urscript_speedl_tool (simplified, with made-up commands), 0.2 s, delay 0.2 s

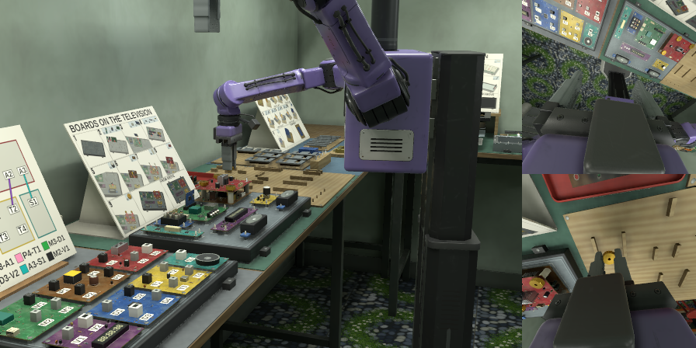R -94 392 1951, 0 100 0, 33 0 95, 21. L -106 -12 1342, 0 100 0, 13 0 99, 94. Base. Camera 1275, 0 21 98, 100 -1 0

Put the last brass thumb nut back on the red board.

right: speedl(in_tool([-0.040, -0.090, -0.022, 0.00, -0.01, -1.77]), a=5)
right: rq_move(254)
left: speedl(in_tool([0.000, 0.000, 0.000, 0.00, 0.00, 0.00]), a=5)
left: rq_move(0)
set_base([0.000, 0.000, 0.00])
